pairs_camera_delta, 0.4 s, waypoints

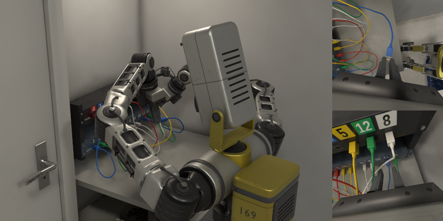R -36 -16 1913, -55 58 59, 52 -31 79, 25. L -33 28 1584, 20 85 48, 55 31 -78, 10. Base. Camera 832, 0 -93 -37

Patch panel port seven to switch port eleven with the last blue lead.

R: position x=+58 y=-50 z=-83 rotation rx=-0.2 ry=-4.8 rz=-2.1 | L: position x=+0 y=+14 z=+15 rotation rx=-0.4 ry=+8.9 rz=+4.0 grip=-10 | base forward=+0 left=+0 turn_left=+0.0
